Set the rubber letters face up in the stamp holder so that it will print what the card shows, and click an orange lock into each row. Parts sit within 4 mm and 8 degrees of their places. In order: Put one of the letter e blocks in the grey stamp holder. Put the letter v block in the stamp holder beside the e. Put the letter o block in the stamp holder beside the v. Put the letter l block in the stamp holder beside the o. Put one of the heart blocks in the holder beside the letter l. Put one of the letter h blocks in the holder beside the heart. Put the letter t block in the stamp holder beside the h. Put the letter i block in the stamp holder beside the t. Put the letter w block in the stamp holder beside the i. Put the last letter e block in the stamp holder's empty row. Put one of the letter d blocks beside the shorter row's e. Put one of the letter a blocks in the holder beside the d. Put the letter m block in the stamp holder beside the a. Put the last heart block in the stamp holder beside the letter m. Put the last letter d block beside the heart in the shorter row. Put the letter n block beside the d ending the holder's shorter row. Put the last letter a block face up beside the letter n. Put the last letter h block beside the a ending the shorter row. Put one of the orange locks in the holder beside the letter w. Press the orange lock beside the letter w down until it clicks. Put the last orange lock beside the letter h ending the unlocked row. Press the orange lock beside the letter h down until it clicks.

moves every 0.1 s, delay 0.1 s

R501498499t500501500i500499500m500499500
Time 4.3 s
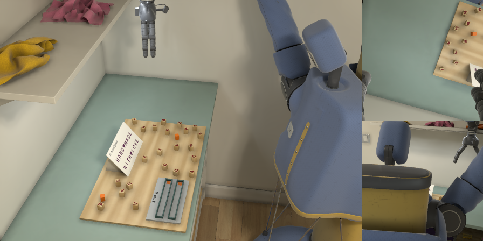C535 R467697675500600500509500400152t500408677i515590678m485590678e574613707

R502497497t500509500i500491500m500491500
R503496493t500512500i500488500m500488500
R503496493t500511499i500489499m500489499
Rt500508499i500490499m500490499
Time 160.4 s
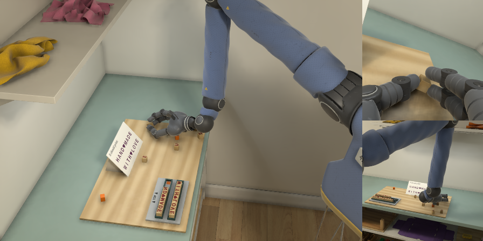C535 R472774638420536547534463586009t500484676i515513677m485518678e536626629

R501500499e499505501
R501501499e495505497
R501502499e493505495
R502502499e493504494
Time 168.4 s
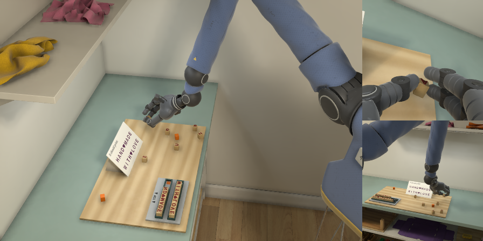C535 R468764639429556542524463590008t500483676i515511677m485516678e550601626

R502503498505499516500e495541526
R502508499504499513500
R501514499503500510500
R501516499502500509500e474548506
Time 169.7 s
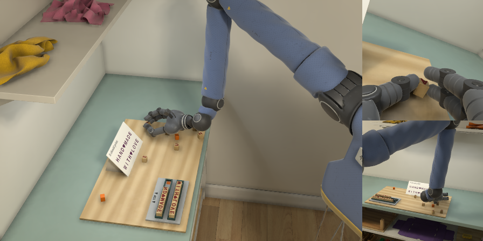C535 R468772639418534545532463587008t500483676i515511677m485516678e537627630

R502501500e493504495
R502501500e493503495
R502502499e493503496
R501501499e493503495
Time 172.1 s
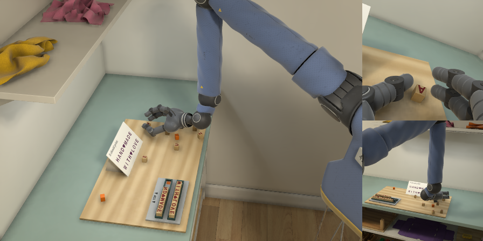C535 R468766638418535545532464588026t500475676i515523678m485523678e528613611

R502486501483507501500t500502500i500498500m500498500e526471507
R502494502479509502500t500498501i500502501m500502501e522479508
R501496501478511502500t500502500i500499500m500499500e525483514
R500497499477512502500t500499500i500501500m500501500e530486521
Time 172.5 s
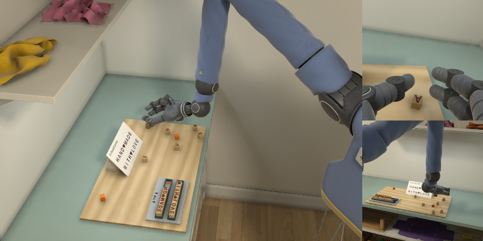C535 R468761639421544543542488590024t500476676i515523678m485522678e538601614

R501496499477513502500t500503499i500498499m500498499
R501496499476514502500t500505499i500496499m500496499
R500496499473518502500
R500496500469521502500e524491513
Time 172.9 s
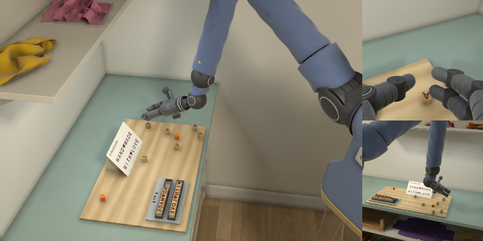C535 R468761638428557540559521578018t500480675i515521677m485520677e551596622

R500496500468524502500t500496501i500502501m500503501e521492511
R500496500468527501500i500502501e519496511
R499497500468529500500e518499513
R499497500469531499500
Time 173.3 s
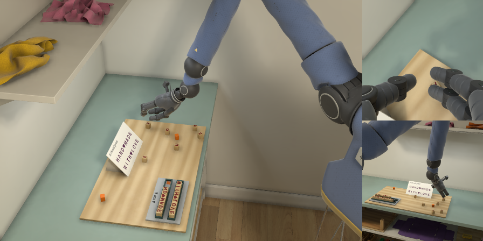C535 R468761638440573533580551533021t500477676i515521678m485521678e561593626

R499496500469534499500
R499496500470538498500e511509515
R500497500471541496500e507513515
R499497500473543495500
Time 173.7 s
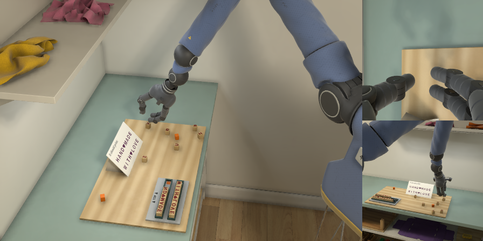C535 R468760638457587524580549464023t500477676i515521678m485522678e567595633

R499497500475546494500e500522517
R499498500477548492500
R499498501480549491500
R499498501483549491500e488532514
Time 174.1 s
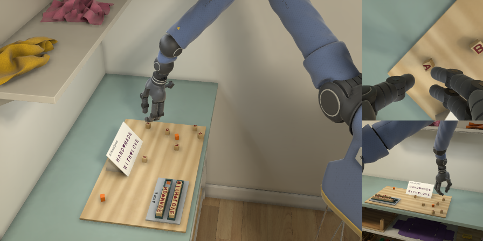C535 R467760638479597512536519409023t500477676i515521678m485522678e568604640

R499498500487550491500
R500498500490551493500
R500499500494551497500
R501499499497550499500e499527514
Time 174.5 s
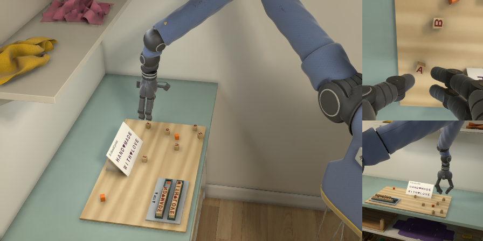C535 R467760638495600502462500407023t500477676i515521678m485522678e566616646

R501498499498550500500
R501498499498550501500
R501499500498550501500e502525512
R501503500498545501500
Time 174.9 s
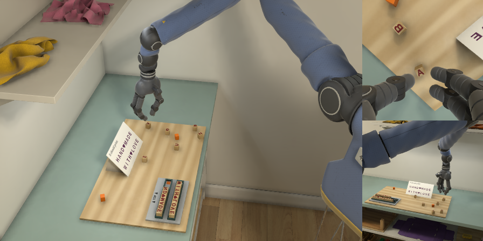C535 R467760638496600502409497458023t500477676i515521678m485522678e569625652

R501511499499537500500
R501515499500525500500
R501513499500513500500
R502507500500505500500
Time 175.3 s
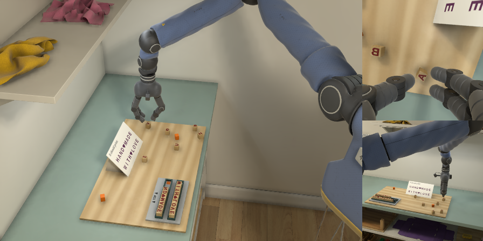C535 R467766638497600502400497505023t500477676i515521678m485522678e568633655

hold
hold
hold
hold
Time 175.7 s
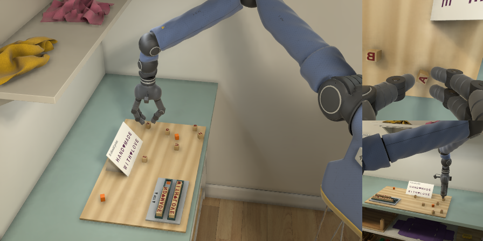C535 R467767638497600502400497508023t500477676i515521678m485522678e568634655

R501503499500499501500
R501507499
R501510499
R501511499t500504500i500496500m500496500
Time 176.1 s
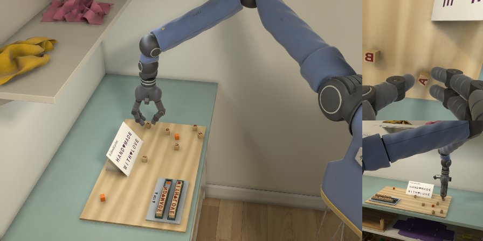C535 R467770638496600502400496507023t500477676i515521678m485522678e567636655

R501509499
R501505499t500504500i500495500m500495500
Rt500504500i500495500m500495500
Rt500504500i500495500m500496500
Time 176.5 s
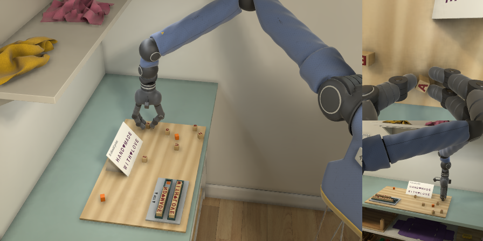C535 R467774638496600502400496507014t500481676i515517678m485517678e567638656

Rt500499500i500501500m500499500
Rt500502499i500499499m500498499
R501498499500499500500t500505498i500498499m500495498
R502491497500496500500t500508497i500495498m500494498
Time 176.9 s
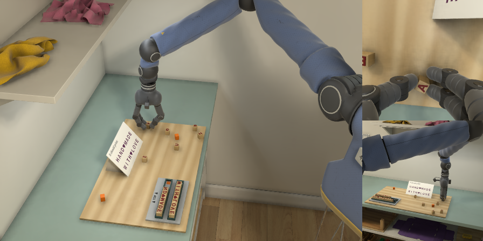C535 R467774638496600502400496507012t500482676i515515677m485516678e567638656

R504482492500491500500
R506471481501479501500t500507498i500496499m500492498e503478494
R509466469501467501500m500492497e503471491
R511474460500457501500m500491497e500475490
